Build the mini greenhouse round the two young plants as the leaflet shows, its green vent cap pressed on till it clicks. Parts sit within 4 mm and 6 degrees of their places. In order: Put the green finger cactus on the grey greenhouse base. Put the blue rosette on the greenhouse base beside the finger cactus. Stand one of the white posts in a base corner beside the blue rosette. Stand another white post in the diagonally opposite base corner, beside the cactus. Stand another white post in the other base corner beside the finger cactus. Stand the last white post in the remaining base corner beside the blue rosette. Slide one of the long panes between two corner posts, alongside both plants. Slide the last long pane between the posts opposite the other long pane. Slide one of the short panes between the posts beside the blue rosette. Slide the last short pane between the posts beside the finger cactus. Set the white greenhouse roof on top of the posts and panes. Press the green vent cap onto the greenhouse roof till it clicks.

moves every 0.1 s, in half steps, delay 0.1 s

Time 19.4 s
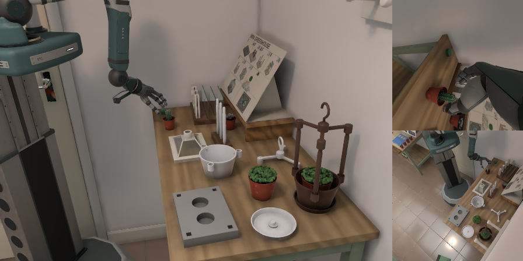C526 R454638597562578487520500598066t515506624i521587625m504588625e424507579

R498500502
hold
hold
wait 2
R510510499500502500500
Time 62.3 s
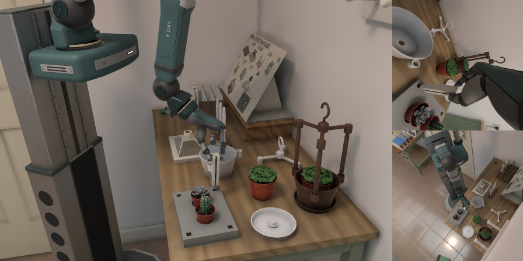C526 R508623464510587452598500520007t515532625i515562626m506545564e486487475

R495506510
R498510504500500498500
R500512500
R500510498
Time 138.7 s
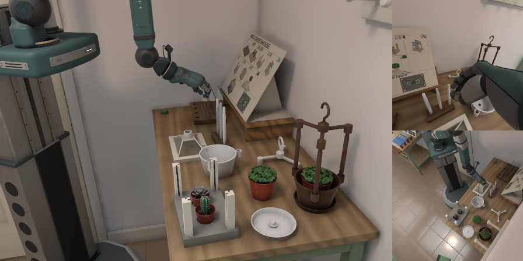C526 R501602543533579551585499447000t516541621i523555624m506557623e448476526

R539502615493472507500
R535508614492472505500m500501501
R533516614492474505500
R529524614492474505500
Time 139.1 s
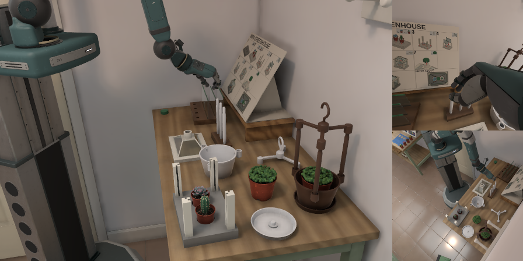C526 R509603567519583552594500465012t515533624i524560625m506561625e446477538

R527530614492476505500
R523538611492476503500
R521542609492476503500
R519544609492478503500
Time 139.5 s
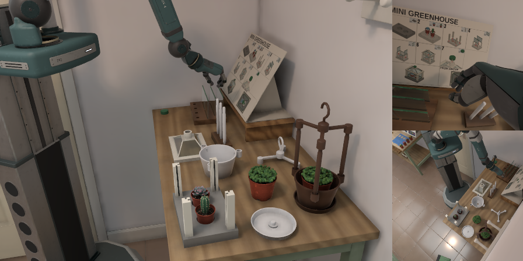C526 R514610590507587549598502482012t515533624i524560625m506561625e447485549

R519546609492478503500
R519546609492478503500
R519546607492480503500
R521546607492480503500
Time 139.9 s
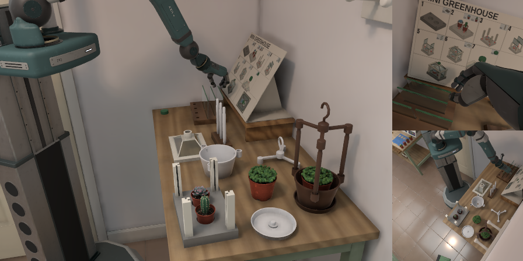C526 R518620612498590544600504498012t515533624i524560625m506561625e448498560

R518542595492482503500
R514534575494486500500
R510520547498492500500
R504510520500496498500
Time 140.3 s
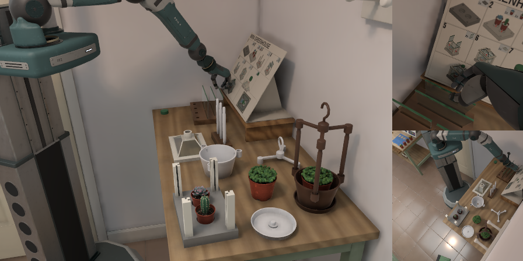C526 R521628630491592539599506510012t515533624i524560625m506561625e446515568

hold
R500500498
hold
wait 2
R500506498506502496500
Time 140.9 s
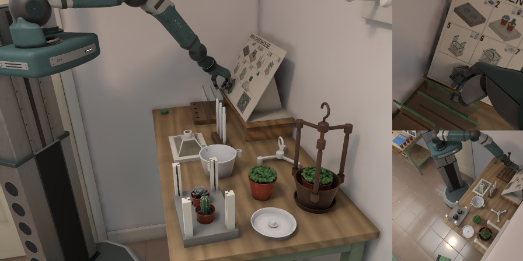C526 R521629632491592539599505511012t515533624i524560625m506561625e446518569

R498512498509502489500
R496520498507500489500
R496524500506500494500
R494526500
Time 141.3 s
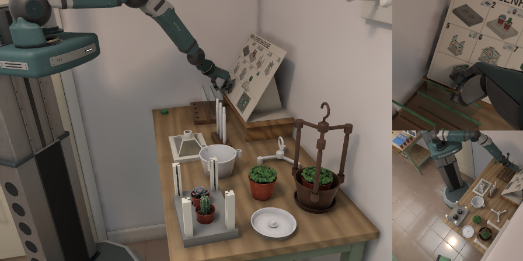C526 R521631632497590543599499510012t515533624i524560625m506561625e446521569

R494524498
R496514498
hold
R500498500
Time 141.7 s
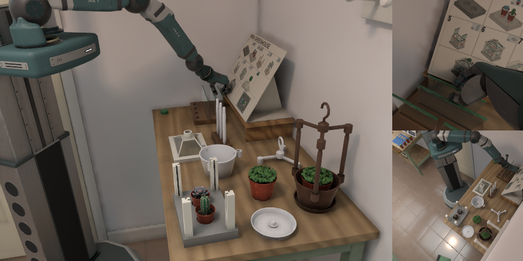C526 R520635632497590544599498510012t515533624i524560625m506561625e446524569

Rt500504500i500496500m500495500
hold
Ri500496500m500495500
Rt500503500i500496500m500495500
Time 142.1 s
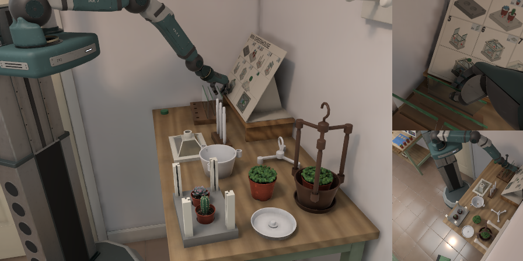C526 R520635632497590544599498510007t515536624i524557625m506557625e446524569

Rt500503500i500496500m500495500
Rt500503500i500495500m500496499
Rt500501500i500500499m500499499
Rt501506498i499499499m500497498
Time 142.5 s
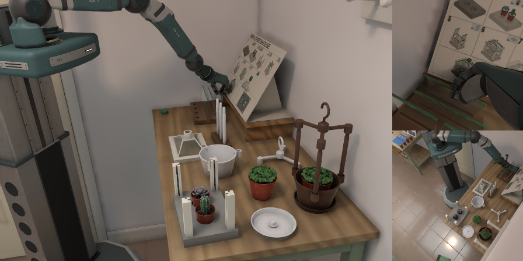C526 R520635632497590544599498510001t515538624i524553626m506553626e446523569

Rt501511496i499497498m500496497
Rm500495497
Rt501510496i499495498m499494497
hold
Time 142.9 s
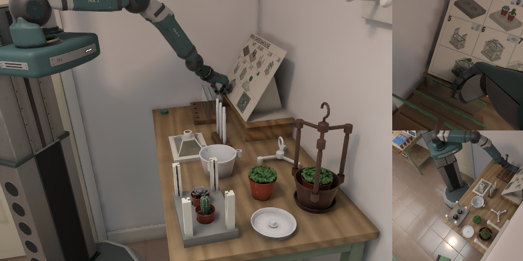C526 R520635632497590544599498510000t516539624i524553625m507553625e446524569

hold
R500476500
R500448498
R498424498498498500500
R498414498
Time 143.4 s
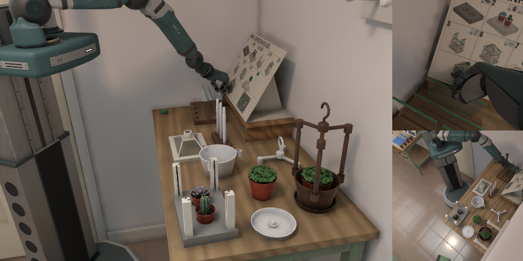C526 R520630632497590544599498510000t515539623i524553625m506553625e446519569

R500398502498498500500
R500388500496498500500
R501384488496498500500
R502392470496500500500
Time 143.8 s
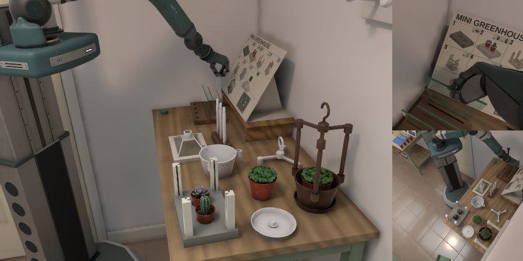C526 R520610632497591542599498511000t515539623i524553625m506553625e444501567

R507414443496504500500
R510440421494506500500
R514466401496510500500
R515486388496514500500
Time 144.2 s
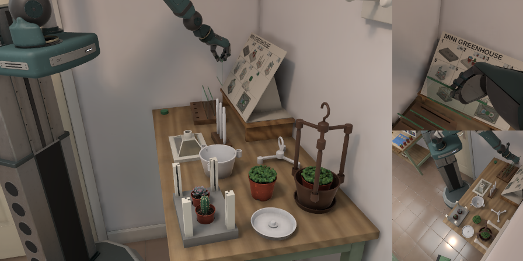C526 R521592621498592540600498509000t515539623i524553625m506553625e441484560

R517496382496516500500
R517500382496516500500
R517500382496516500500
R517500382496516500500
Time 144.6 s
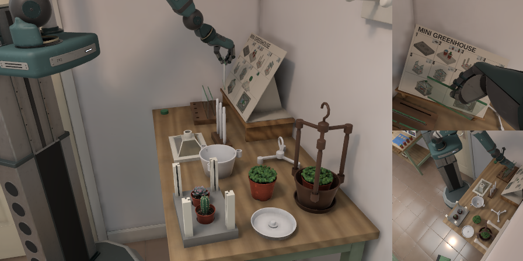C526 R525591597502593537600498499000t515539623i524553625m506553625e442477550

R517500380496516500500
R519500380496516500500
R519500380496518502500
R517500380496518502500
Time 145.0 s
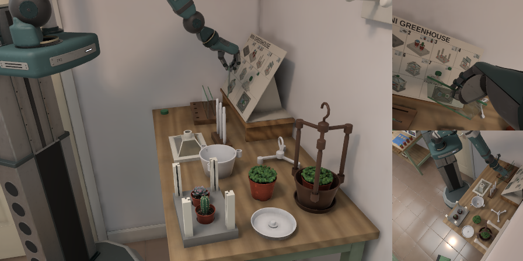C526 R528590574507594535599498487000t515539623i524553625m506553625e444474540

R514498378496518500500
R512498379496518500500
R504500379496518502500
R494500380496518502500
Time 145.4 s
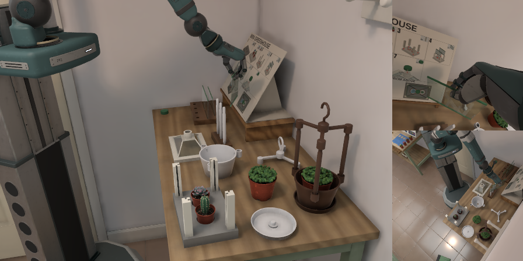C526 R531590549510594531597498474000t515539623i524553625m506553625e445472529

R482500381496516502500
R470500382496518502500
R461498385496518500500
R453498387496518500500
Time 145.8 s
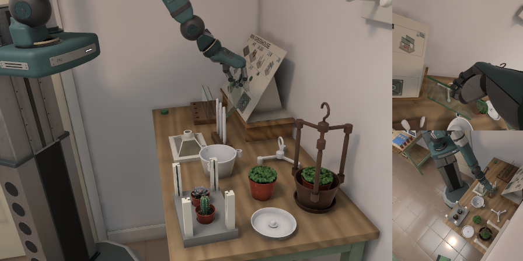C526 R528591526512595528593499462000t515539623i524553625m506553625e443469519

R449498390496518502500
R447500390496518504500
R447500390496518502500
R445500390496520502500
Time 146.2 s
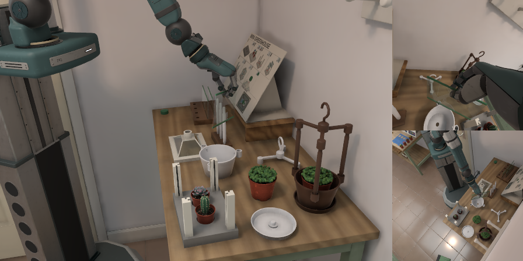C526 R518590503515596524587499451000t515539623i524553625m506553625e439465509

R445500390498520502500
R447500390498520502500
R447500392498520504500
R447500392498520504500
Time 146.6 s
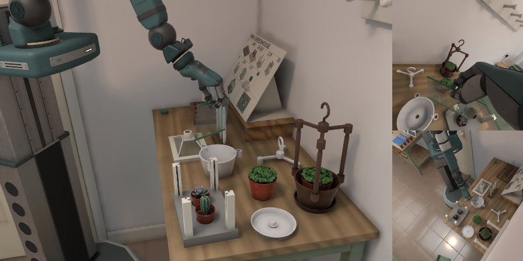C526 R506591479517597519578499437000t515539623i524553625m506553625e433463497

R452504402498518502500
R459512417498516502500
R471526444498510502500
R483536469
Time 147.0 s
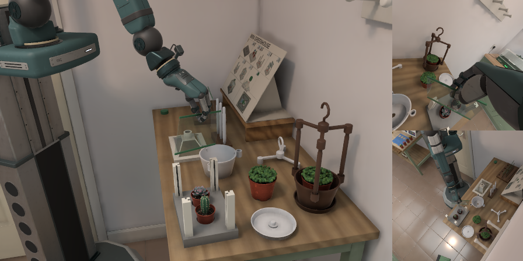C526 R498592462517597517570500429000t515539623i524553625m506553625e431463490

R493528489
hold
hold
R498498498500500500500
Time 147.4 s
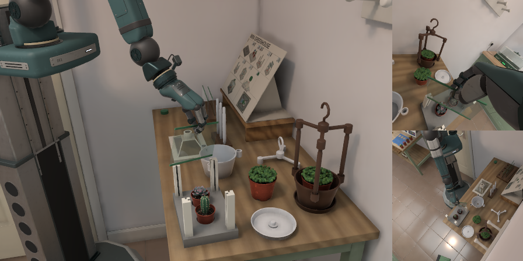C526 R496597458517597516569500427000t515539623i524553625m506553625e433467487

hold
Rt500510497i499496499m500495499
hold
hold
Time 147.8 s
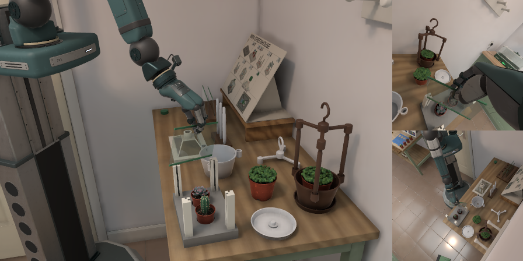C526 R496597458516597515569500427000t515539623i524553625m506553625e432467487

R500500500
hold
R502500500498498500500
R504498502492492497500
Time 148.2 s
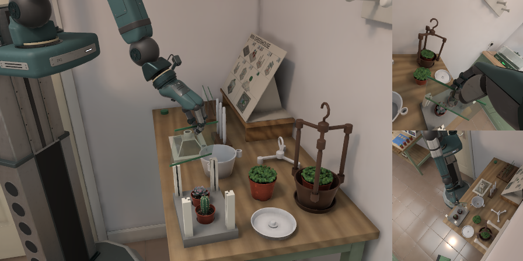C526 R496597458516597515569500427000t515539624i524553625m506553626e433467487

R508498501485488493500
R506506502488490495500
R504514500
R504512498496494502500
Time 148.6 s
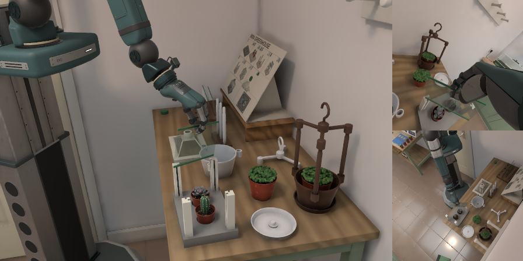C526 R497597458519598510573493432000t515539624i524553625m506553626e433468487

R506504498493488507500
R506498498491486507500m499495496
R506498496491486507500
R508500495491486509500
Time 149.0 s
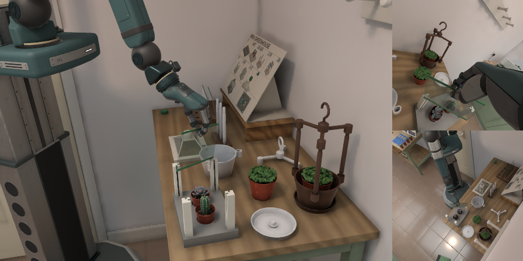C526 R498599458515599506578492438000t515539624i524553625m506553626e435469487

R508500495489484509500
R508500495489484507500
R506502496489486507500
R506502496491486507500
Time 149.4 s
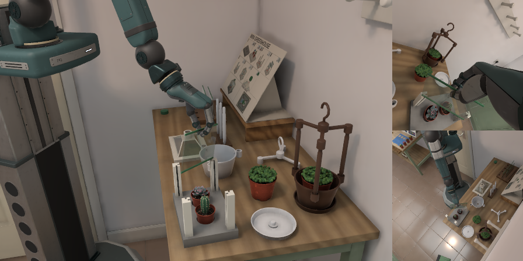C526 R500599456509600500584492447000t515540624i524553625m506553625e435469487

R506502496489486507500
R506502496489484507500
R506502496488486505500
R506502496488486505500
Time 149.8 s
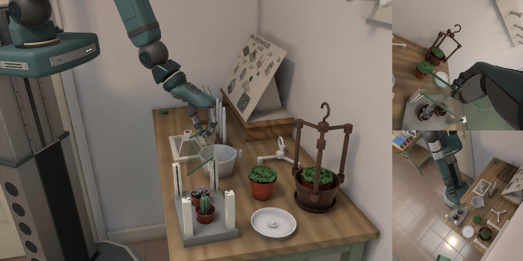C526 R501599455505600493590493457000t515540624i524553625m506553625e436470487

R506502496488486505500
R506502496488486505500
R506502494488486505500
R506502494486484505500
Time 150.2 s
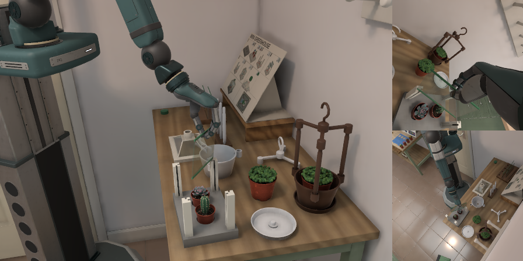C526 R502600454502599486594493467000t515540624i524553625m506553625e436471487

R506502494486484505500
R508504495488486503500
R508504495488486503500
R506504494486486503500
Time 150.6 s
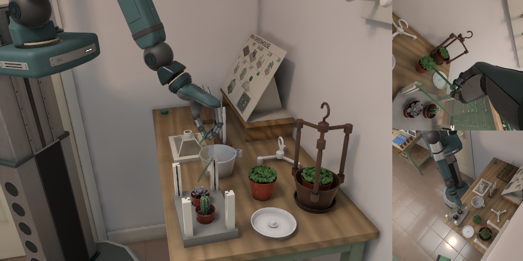C526 R503600453501597477597494478000t515540624i524553625m506553625e437472487

R506504494486486503500
R506504494486486503500
R508504495486484503500
R508506495484484501500
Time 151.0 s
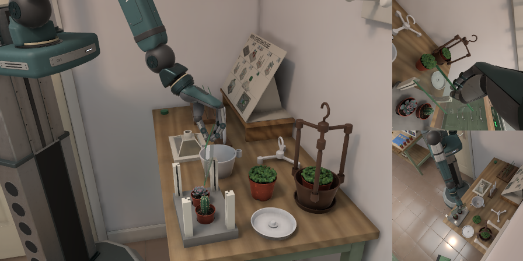C526 R505601451502595468599494489000t515540624i524553625m506553625e438473487

R508506495484486501500
R507506493484486501500
R509506493484486501500
R508506495484486499500
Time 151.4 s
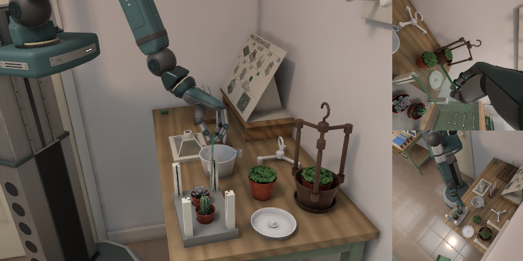C526 R506602450505591458600495500000t515540624i524553625m506553625e440475487

R508506495482486499500
R508508495482484499500
R510508495482484499500
R510508497480486498500
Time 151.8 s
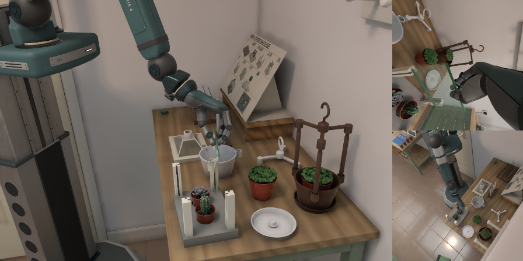C526 R508603449510585448599496511000t515540624i524553625m506553625e441478486

R508510497480486498500
R508512497478486498500
R510510495478486496500
R506506498486492497500
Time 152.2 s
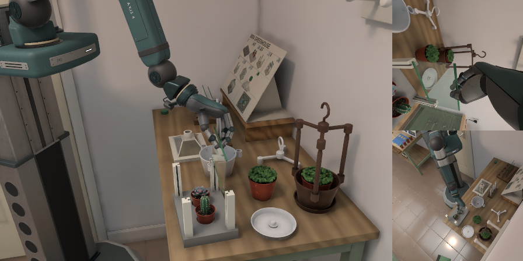C526 R511605448517577438597497522000t515540624i524553625m506553625e444482486

hold
hold
R500500500500500500500
R500498500
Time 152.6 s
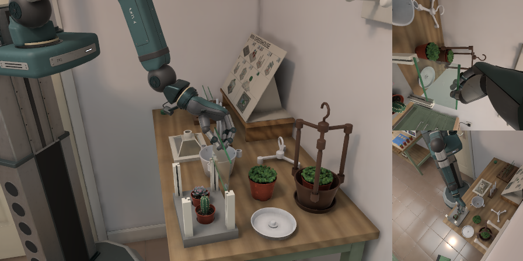C526 R512605447520573434596497526000t515540624i524553625m506553625e445483486

R498488500
R496476502
R493472507
R491478511502500500500
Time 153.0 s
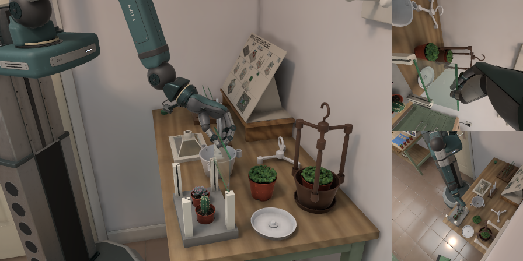C526 R511603448520573434596497526000t515540624i524553625m506553625e444481486

R495486508
Ri499495498m500495499
hold
hold
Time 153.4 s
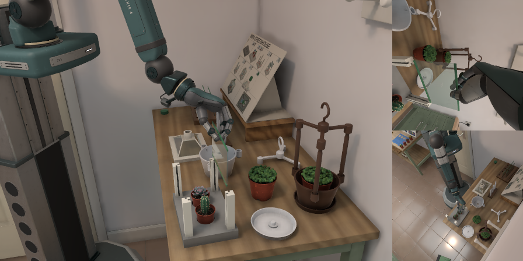C526 R510600449520573435596497526000t515540624i524553625m506553625e442478488

hold
hold
hold
R500506494494498494500
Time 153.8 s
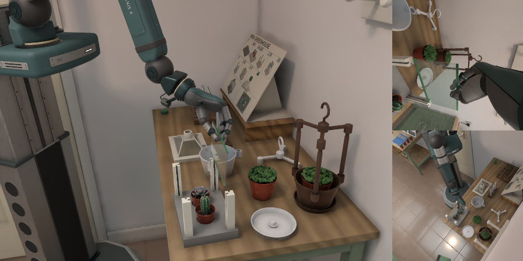C526 R510600449520573435596497526000t515539624i524553625m506553626e442478488

R501512488489498489500
R501514490491498491500
R502508496
R498508500
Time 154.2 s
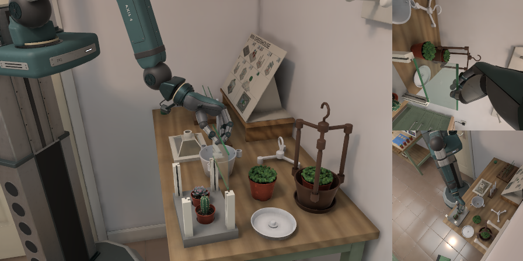C526 R511602447525568431596493528000t515539624i524553625m506553626e444482486

R498508500
R500508498500500500500t502510497m500494497
R500510498
R500514500
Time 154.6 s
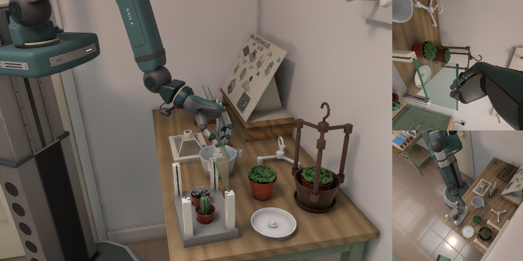C526 R511603447525568431596493528000t515539624i524553625m506553626e444483486

R500518502
R500512502
hold
hold
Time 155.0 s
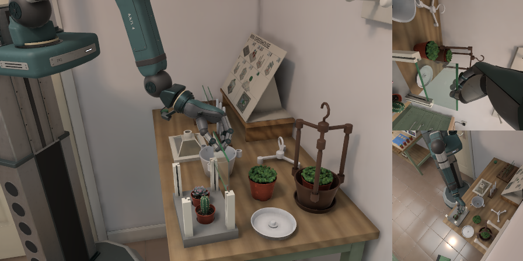C526 R511606447525568431596493528000t516539624i524553625m506553626e446486485

R500516502
R500534502500500502500
R500546502
R500546502500500502500
